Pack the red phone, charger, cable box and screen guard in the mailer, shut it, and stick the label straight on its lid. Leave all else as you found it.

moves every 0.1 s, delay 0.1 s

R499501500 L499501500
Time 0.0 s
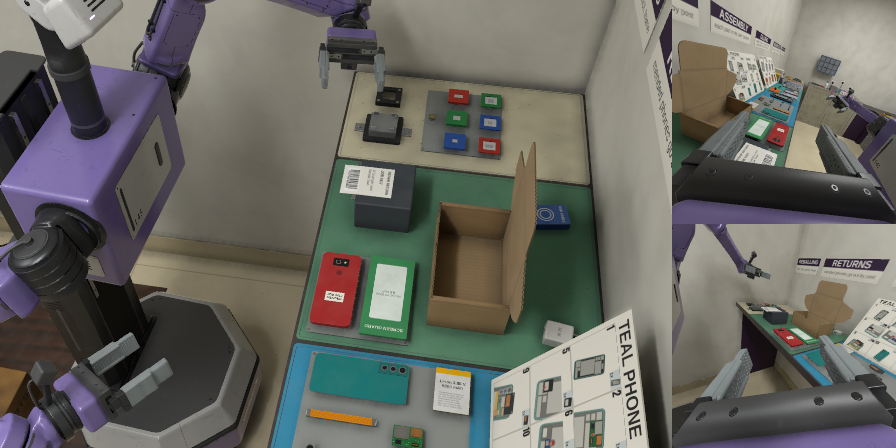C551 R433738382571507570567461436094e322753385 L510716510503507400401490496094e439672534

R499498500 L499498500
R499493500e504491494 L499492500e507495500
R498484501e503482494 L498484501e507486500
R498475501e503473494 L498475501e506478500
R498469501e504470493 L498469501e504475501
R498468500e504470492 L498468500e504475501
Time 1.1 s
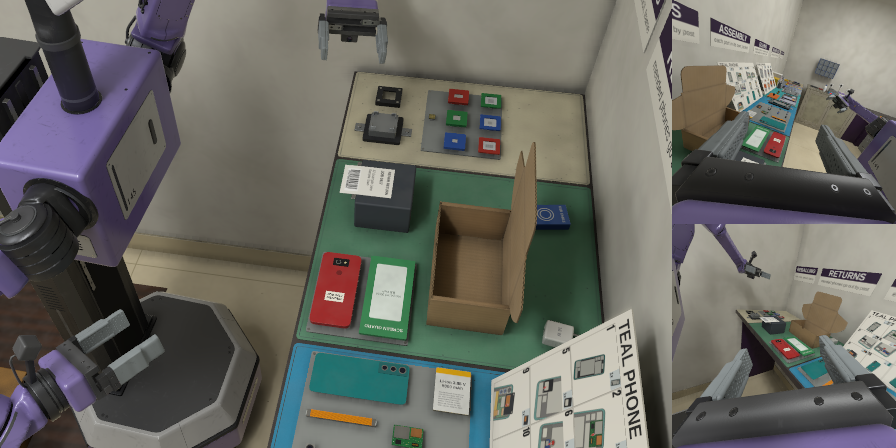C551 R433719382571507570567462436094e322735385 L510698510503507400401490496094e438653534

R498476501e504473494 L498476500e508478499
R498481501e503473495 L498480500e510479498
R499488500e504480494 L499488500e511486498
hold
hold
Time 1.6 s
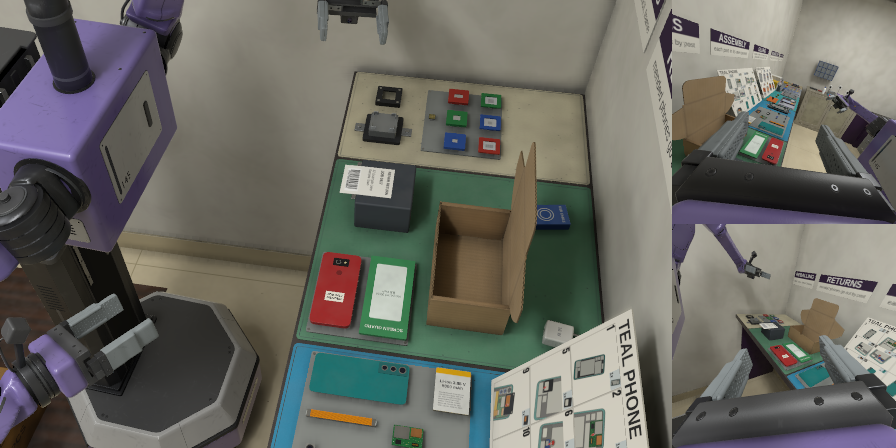C551 R433711382571507570567462436094e322726385 L510689510503507400401490496094e439644534

hold
hold
hold
hold
B502500496
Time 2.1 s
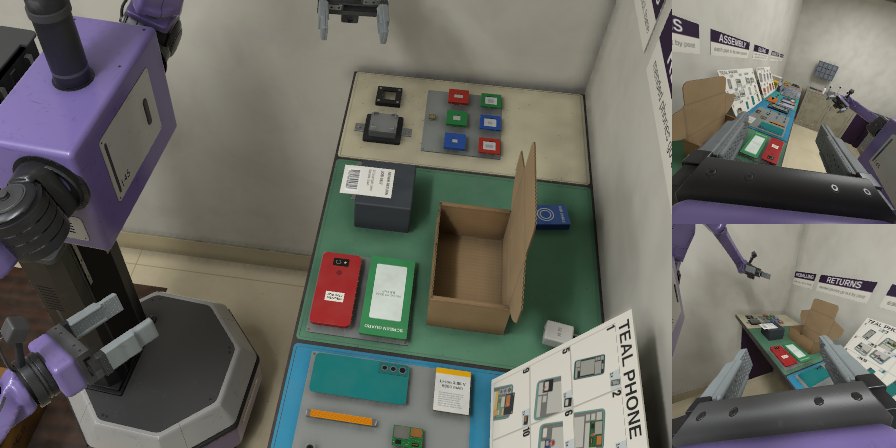C551 R433710382571507570567462436094e322726385 L510689510503507400401490496094e439644534

B508500487
B515500474
R499501499 B523499461
L501502497 B530499449
B536498438
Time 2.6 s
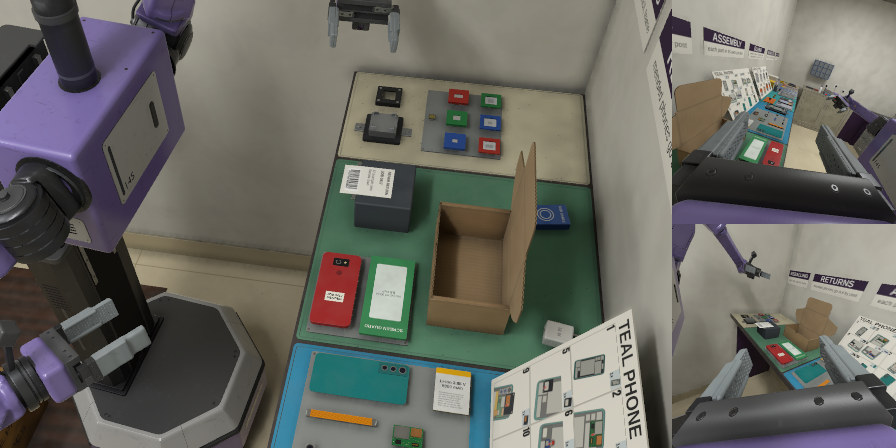C551 R431710376576507564562461431094e320726389 L517689498495507400401490504094e451644525

B541497431
R498501498 L499500498 B545497423
B548496420
B549496416
B550496415
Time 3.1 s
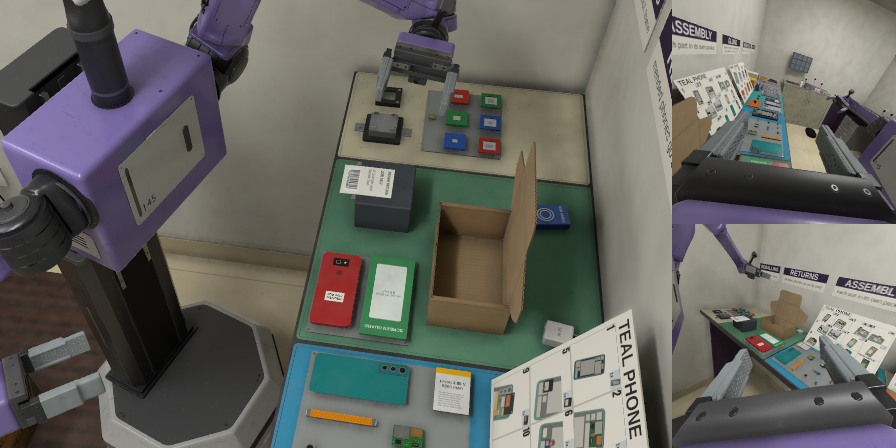C551 R419710360590507543542461418094e317726399 L534688456470507405405491530094e481645496

R505502498 B550496419
B548496421
B544497425
B539497433
B534498442
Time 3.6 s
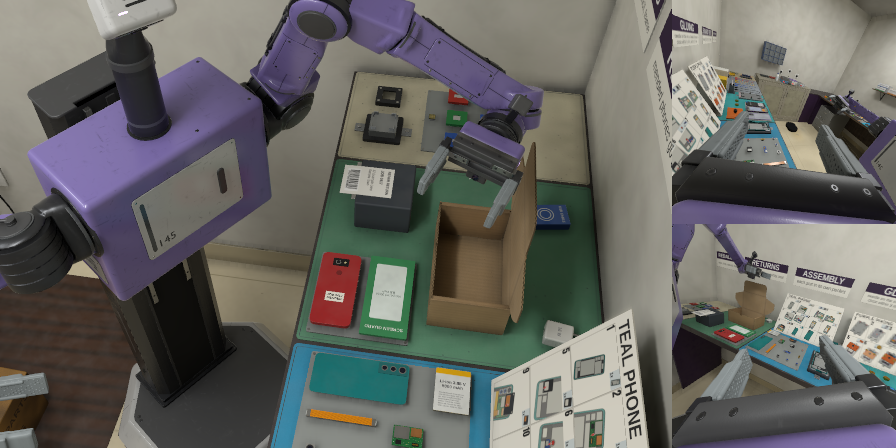C551 R405711343599507514516462409094e318726410 L543689400443507418418490556094e502645461

B529498452
R501499500 L501500502 B522499465
R501499501 B514499477
B506499490
L499498504 B502499500
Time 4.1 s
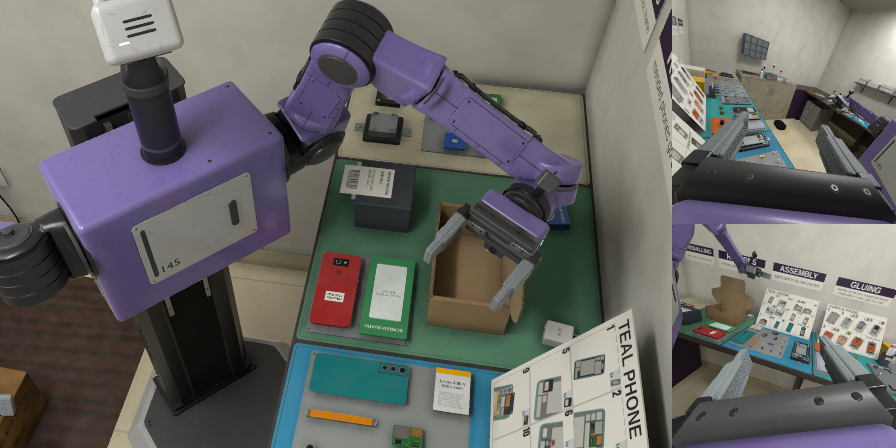C551 R398711338600507503506462408094e319726414 L542689379434507425425490565094e507645444

R500499502 L500499504 B500499511
B501499523
L502501500 B502499534
R502500499 B503499544
B504499554
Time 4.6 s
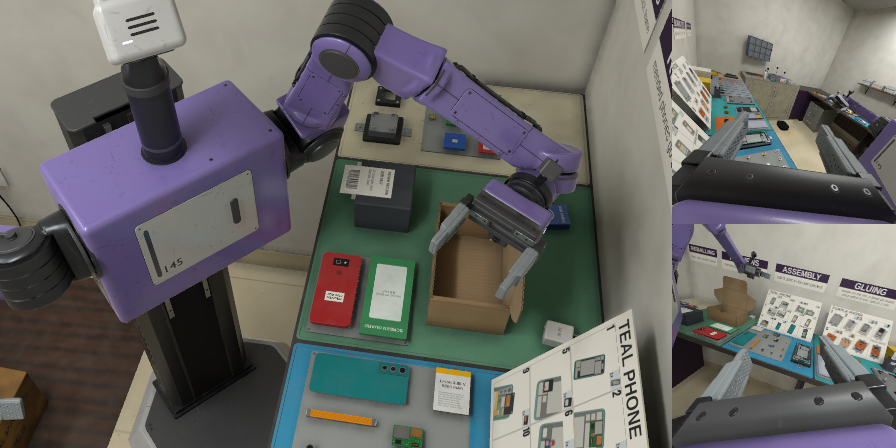C551 R406711336599507510512462408094e323726405 L546689387440507421420490560094e508645450

L501500502 B504499563
R501500501 B505499571
B505500577
B506500582
B506500586
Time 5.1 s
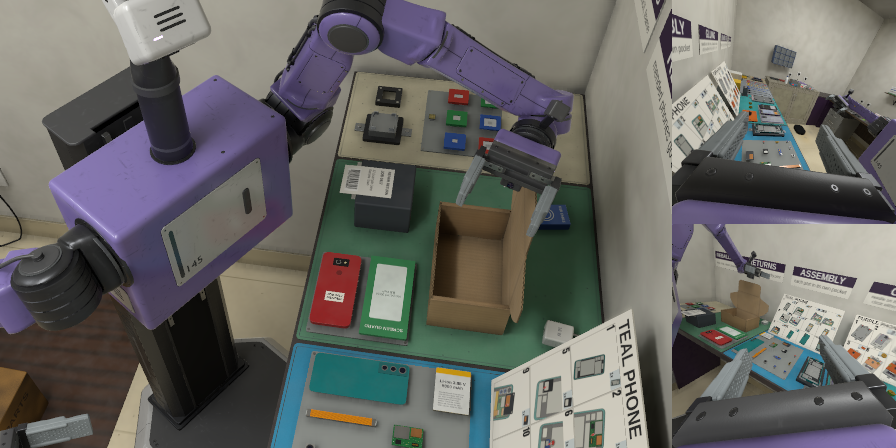C551 R435711332594507532533461414094e339726378 L560689415459507409409490540094e508645468

B506500589
R501499501 B506500590
B506500590
L500500501 B506500588
R500500500 B506500585
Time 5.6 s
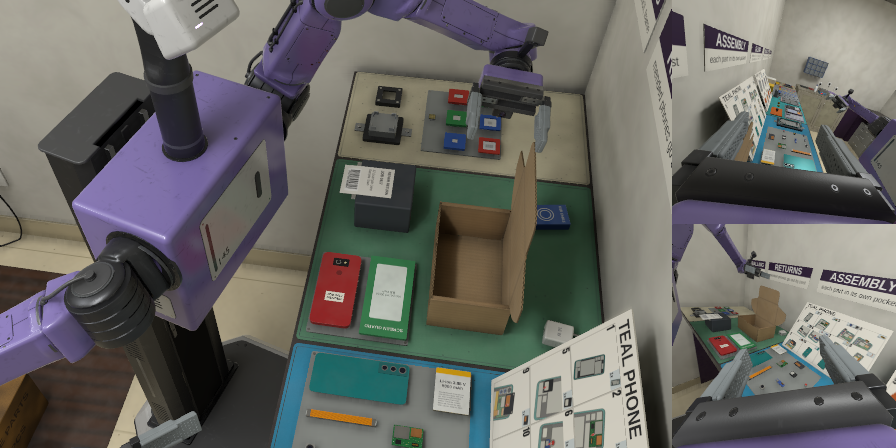C551 R473711337580507559557461427094e367726353 L567689453488507401401490511094e501645488

B506499581
R499500500 B506499575
B505499569
B505499561
L500499499 B504499552
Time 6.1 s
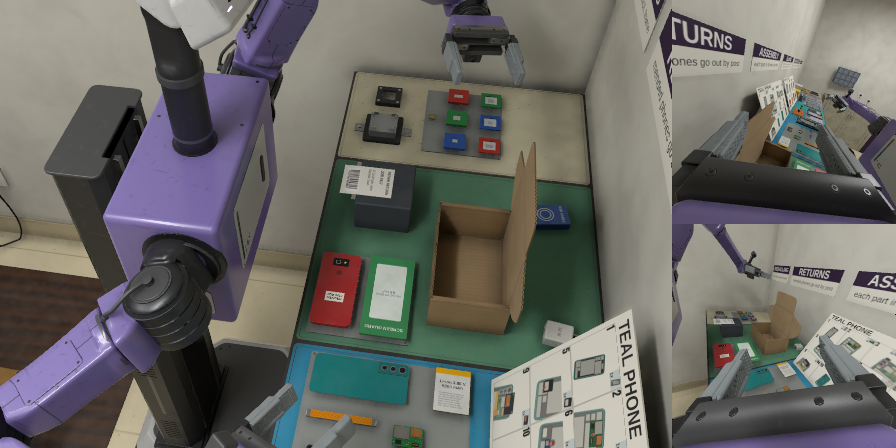C551 R502711350563507578574462444094e395726338 L563689487514507401402490485094e492645503

R499500499 B503499541
B502499531
L499500498 B502499520
R498500499
L500500498
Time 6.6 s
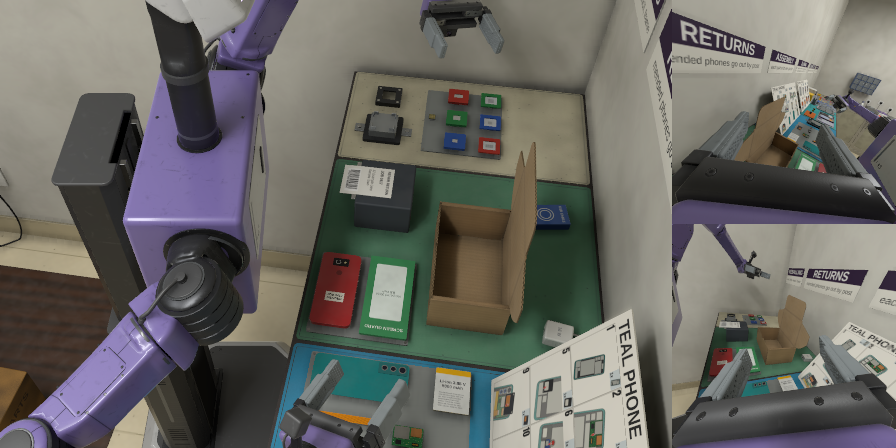C551 R514711359553507585580461453094e407726335 L559689501526507404404490474094e487645508

R499500499
hold
hold
hold
R510502506495498501500 L509507504503501500495 B500500500
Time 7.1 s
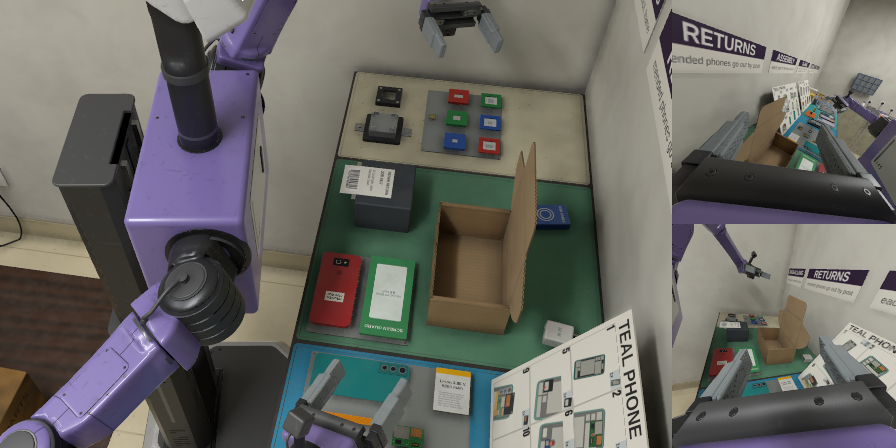C551 R514711358553507585580461453094e406726335 L559689501526507404404490474094e487645508

R521504512490496503500 L517516506506503500489e516509509
R536507521483494505500 L520532501512506499500e526515501
R547509527479493507497 L515546492517508499500e526516489
R553510531475491507500 L498551478518508499500e516511472
R555510530474491507497 L481549467517507499500e500503466
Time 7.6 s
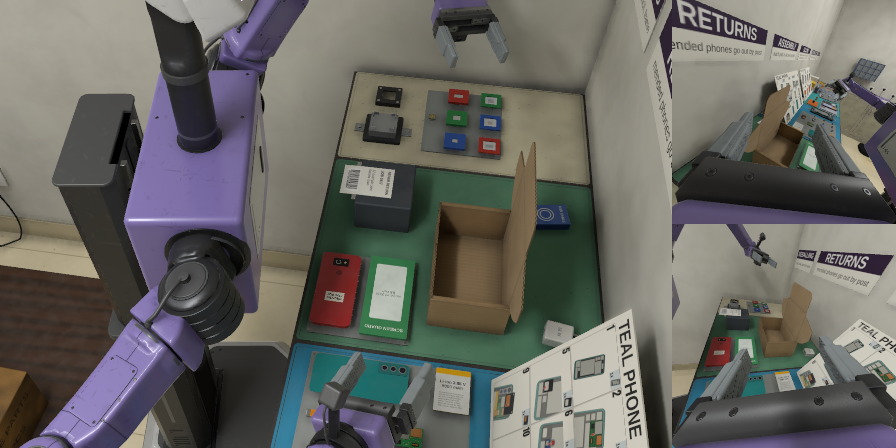C551 R526713366545527585585459468091e423717322 L565700500519521404402494480083e496650506

R554509530474491507500 L468545461515506499500e488497464
R553509530474491507500 L464543460515506499500e483495467
R554508530473491507500 L465543461515507500500e481495470
R553508528474492506500 L468542464514506500500e480495477
R539505520482495504500 L478530475510505500500e482490500
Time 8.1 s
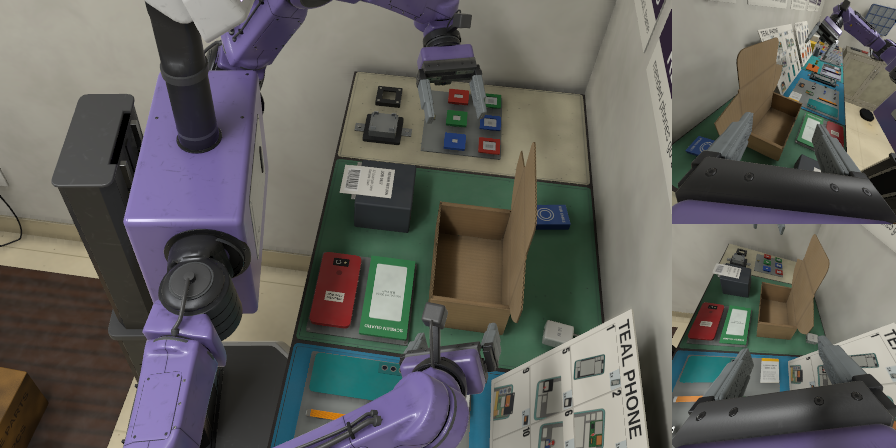C551 R551718380526565571593462500090e462708314 L551722482510543410401499489083e490649492

L488515487e484486527
R504500503497500500500 L495502497502501500500e487484549
Le487487557
Le487491561
Le488497563
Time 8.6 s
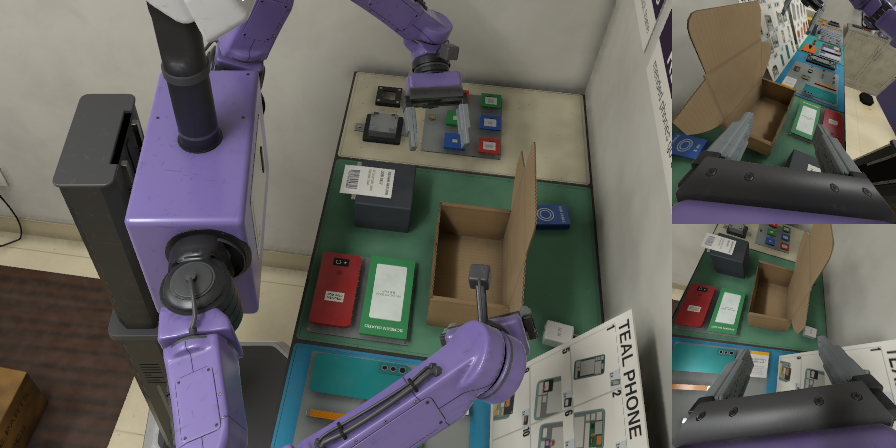C551 R556718382524571566593464505090e470707315 L548725478508548412400500491083e483643510

Le488503564
Le489509563
Le490514562
Le491520561
R500499500 Le492524558
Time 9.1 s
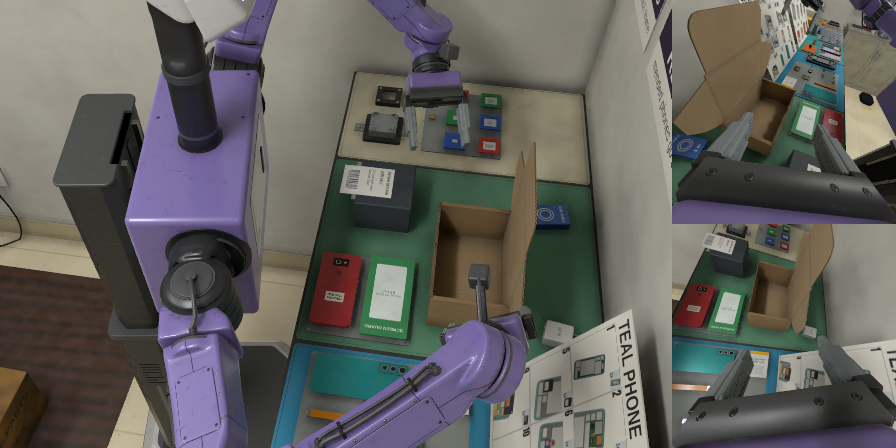C551 R556718382524571566593464505090e470707315 L548725478508548412400500491083e479647537

Le493529555
Le495532551
Le496535547
Le497538542
Le498540538
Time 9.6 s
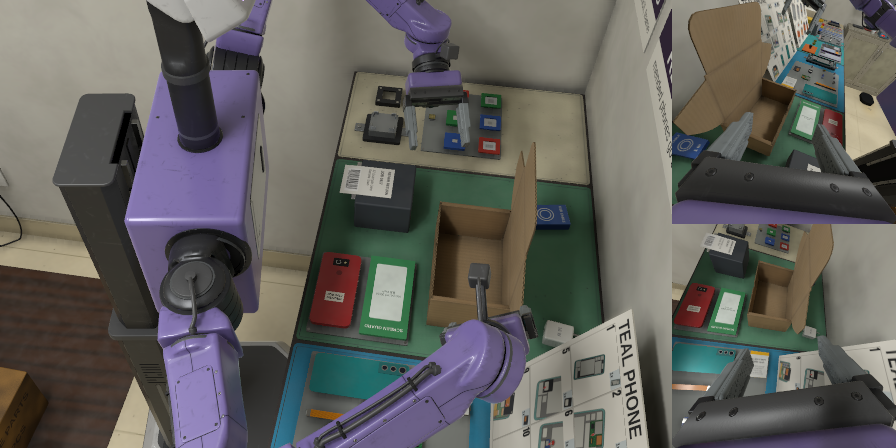C551 R556718382524571566593464505090e470707315 L548725479508548412400500491083e476661559

L500500500e499541534
Le500542530
Le501542526
R503501501499500500497 L498502498501501500500e502539521
R518503509491497503500 L488514487505502500500e506521509
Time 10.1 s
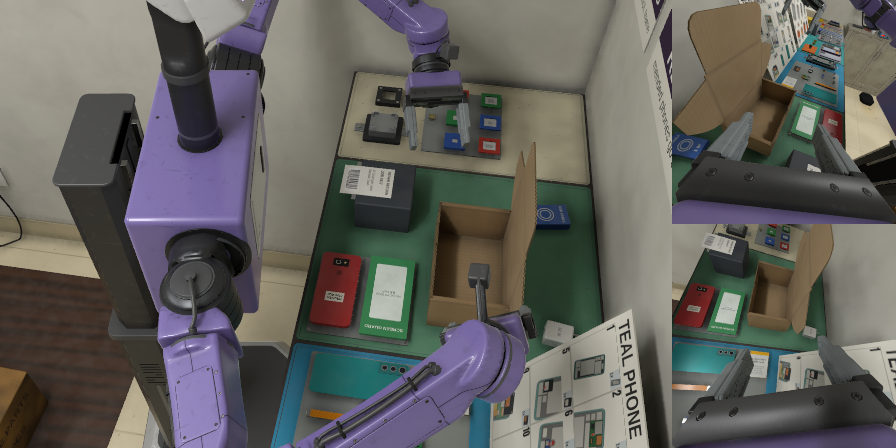C551 R556718382524571566593464505090e470707315 L548725479508548413400500491083e476679572

R536506518483494505500 L477528474509504500500
R550507525476491507500 L469540464513506499500
R556508527474490507500 L468544461514507499500
R556508527473491507500 L466543461514507499500
R554507528473491507497 L463541461514507500500
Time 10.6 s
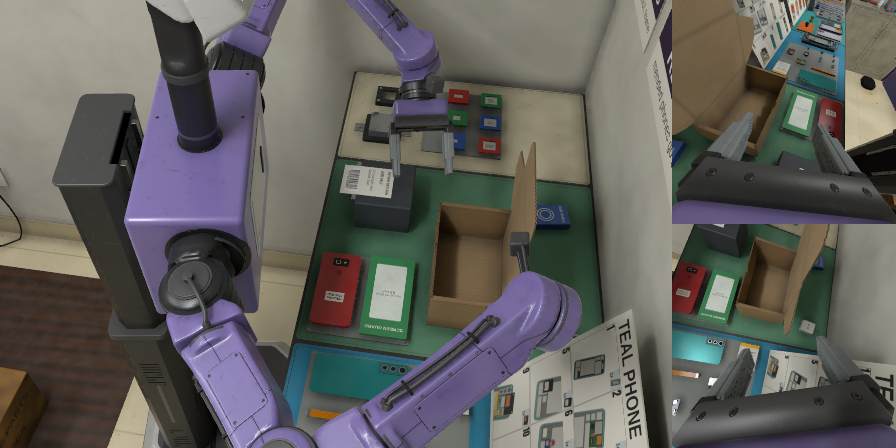C551 R573721390511588546594476523087e500699330 L538738466502560420400501498083e484673565

R553510527473490506500e565477579 L459537462514507499500
R551516527475489506500e556485586 L457534462515507499500
R544530525479487504500e543500578 L454528462515506499500
R534542523484486502500e532512564 L452523462515506499500
R521554519490485500500 L449517462514506499500
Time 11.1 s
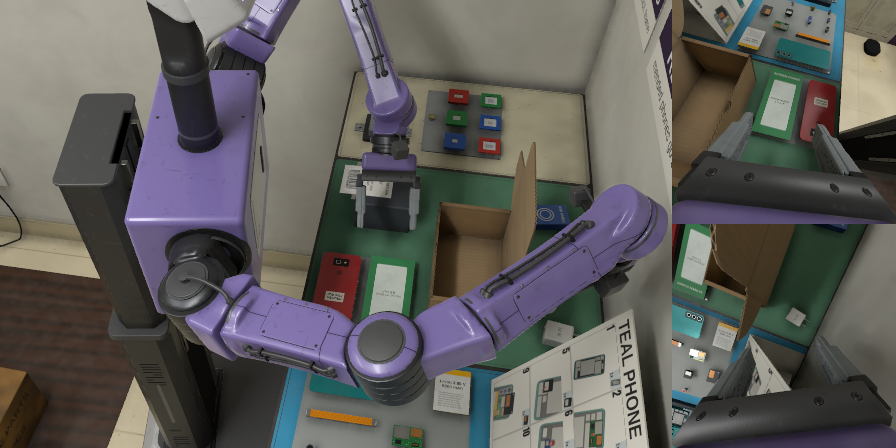C551 R594728402497599513590497544084e522694363 L521753450496576435400501508083e494659542

R511560515495486500500 L449513464513506499500
R505564513498486499500 L455511470511505500500
R503563512499486499500e504530504 L466508478509504500500
R502554511500488499500e502528502 L480505488
R502541509500491500500e501522504
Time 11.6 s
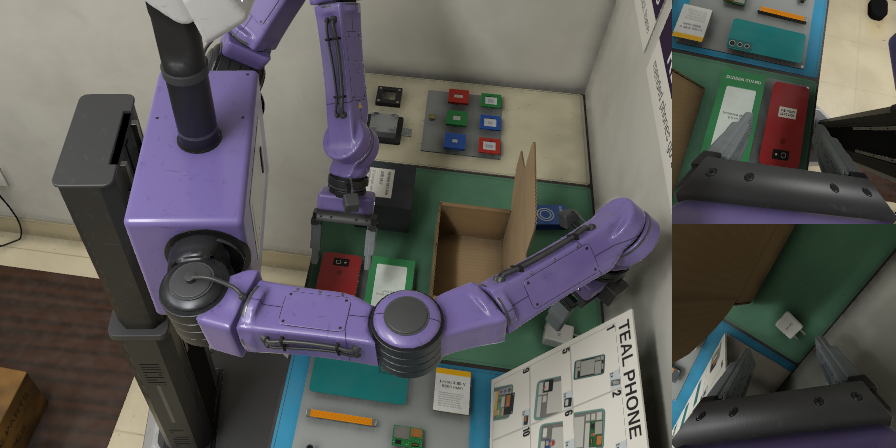C551 R599754408495600505578500562084e526706370 L502758436492586450401500516083e492649517

R501523506e501513503
hold
hold
hold
R500500499
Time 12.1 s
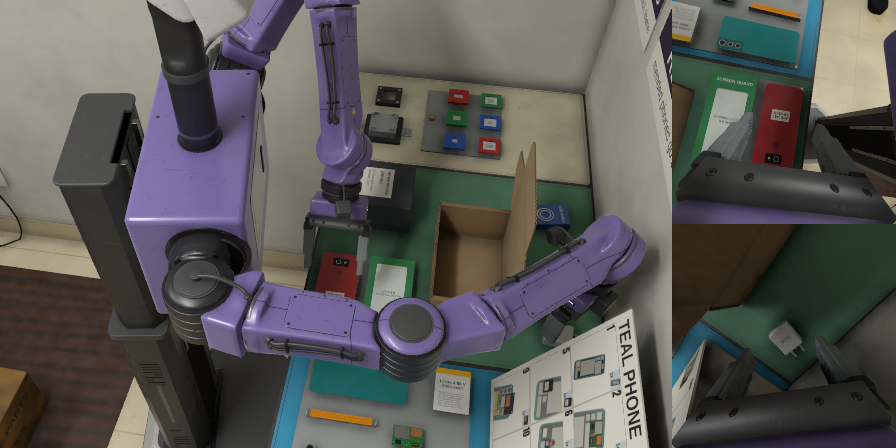C551 R599762410495600505575500567084e526709370 L501759435492586450401500516083e492648517

R500502500 L500501500
R501509501 L500509499
R501518502500499500500 L501518497
R501527502 L501527496501499500500
R501531502 L501530495
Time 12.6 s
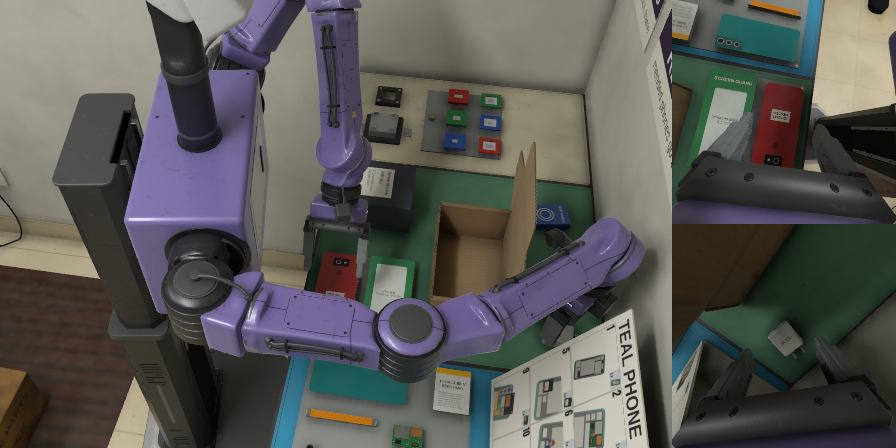C551 R599767411495600505574500567084e527711371 L501764435492587451401500516083e496651513

R501530502500500499500 L500529495
R500525502 L499525496
R500516501 L499516498
hold
hold
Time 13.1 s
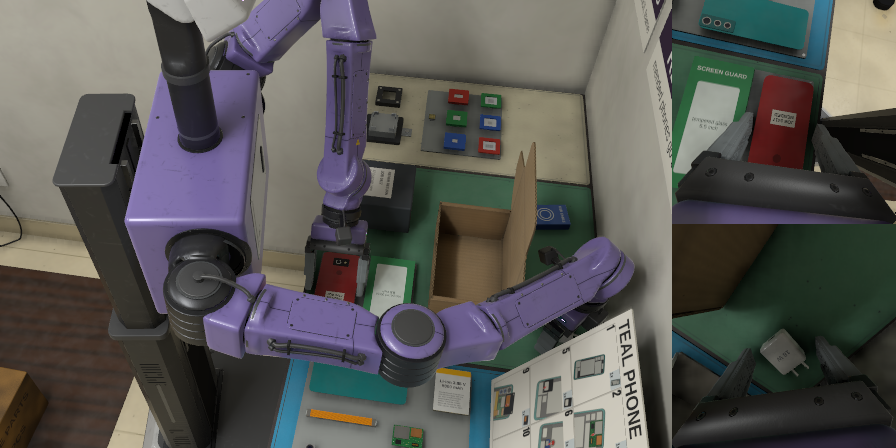C551 R600776411496600505574500567084e527715372 L501773433492587451401500515083e503656506

R500499500500500500460 L500500500500500500485
R500499500500500500460
R500499500500500500469
hold
hold
hold
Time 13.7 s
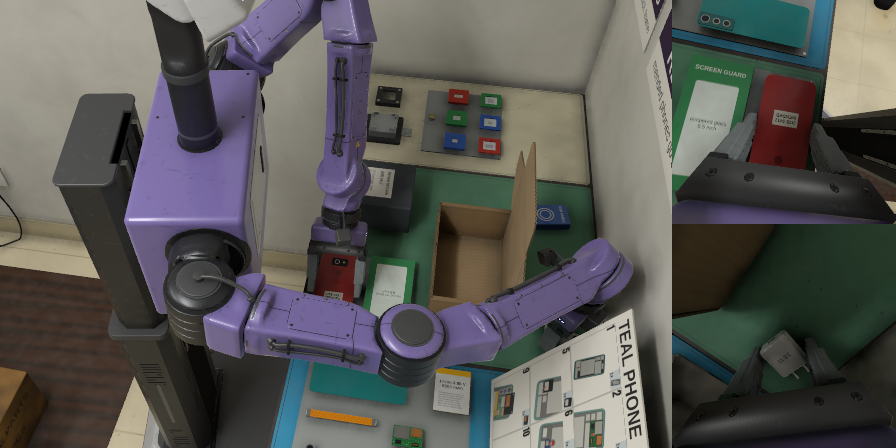C551 R600776411496600505574500567057e527715372 L501773433492587451401500515074e503656506

R500500500500505500500e501503500 L500500500500500500490
R500500500500511500500e500502498
R500500501500519500500
R500499501500524500500
R499500500500527500500
R499500500500527500500e498500494
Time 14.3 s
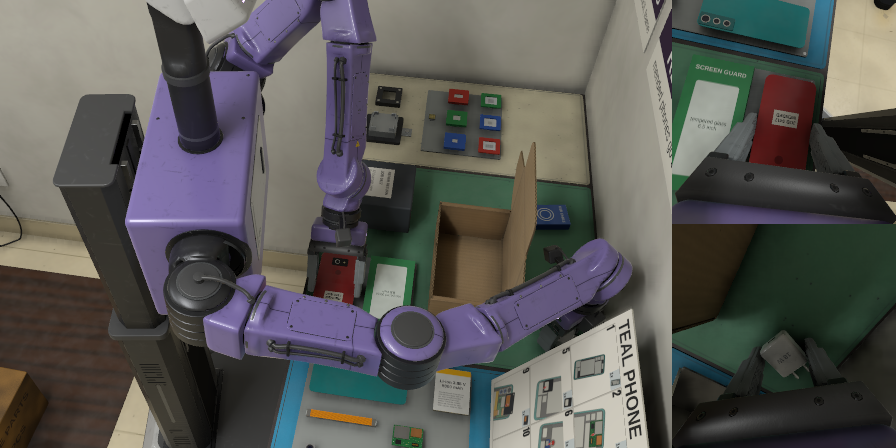C551 R600776412497600506587500549057e526715371 L501773433492587451401500515074e502656507

R500500500500524500500
R500500500501519500517
R500501500500511500500
R500499500500505500500
hold
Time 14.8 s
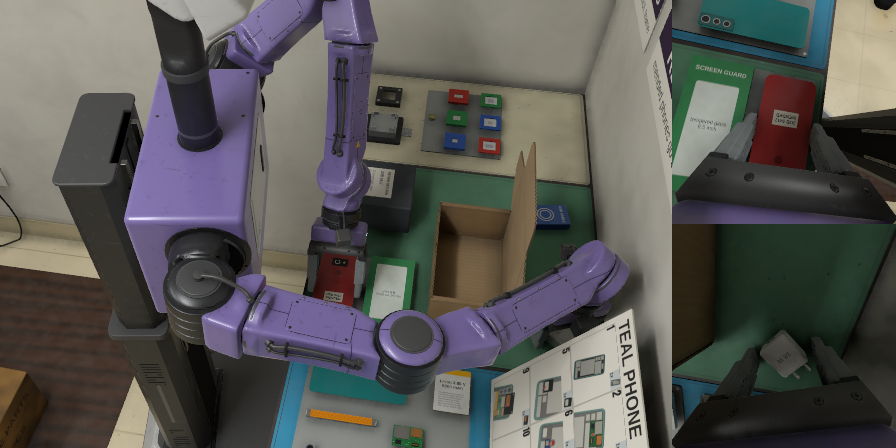C551 R600777411499600507598500521074e526714369 L501773433492587451401500515074e503655506

R500500500500499500500
R500500500500495500500
R500500500500490500500
R500500500500482500500
R500500500500475500500
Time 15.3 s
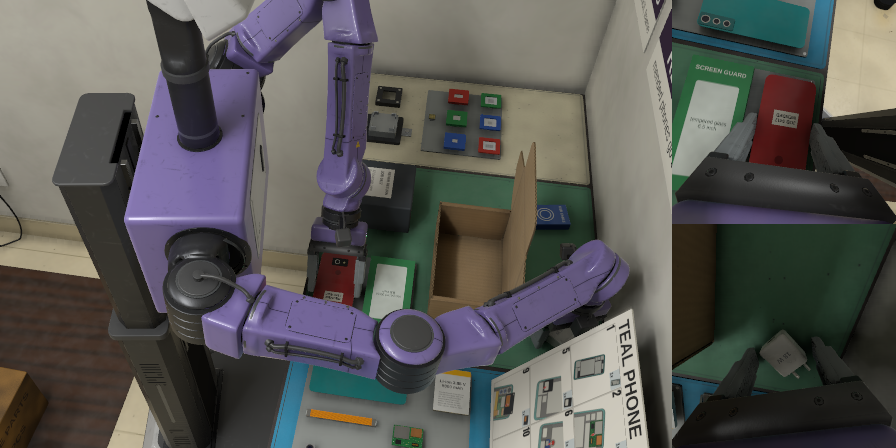C551 R600776411498600507596500528074e526714370 L501773433492587451401500515074e503655506

R499500500500471500500
R499500500500471500500
R500500500500476500500e501504505
R500500500500482500500
R500500500500490500500
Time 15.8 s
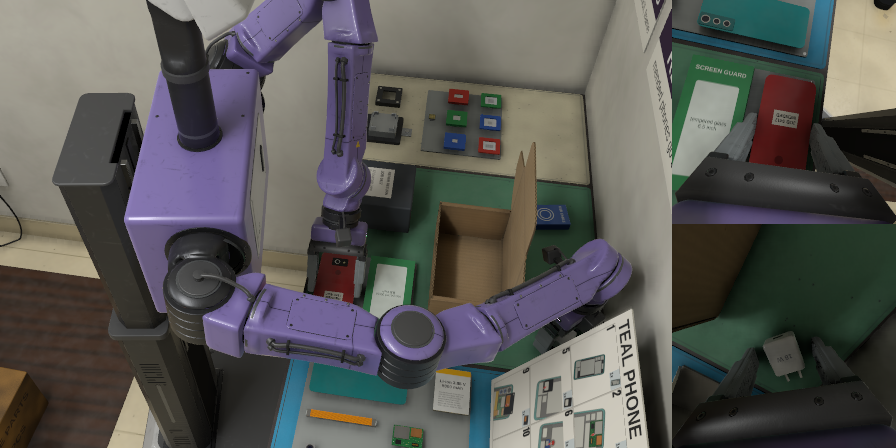C551 R599777411496600506578500562074e526716372 L501773433492587451401500515074e503656506

hold
hold
hold
R500500500500500500461
hold
